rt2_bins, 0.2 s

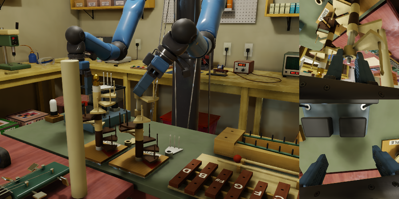R 609 -188 185, 0 0 -100, 0 100 0, 94. L 735 181 255, 29 -53 -80, 88 47 0, 27. Camera 1472 629 461, -84 -47 -26, -49 87 0

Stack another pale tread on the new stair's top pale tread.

0 128 128 128 128 128 128 0 128 128 111 128 128 128 204
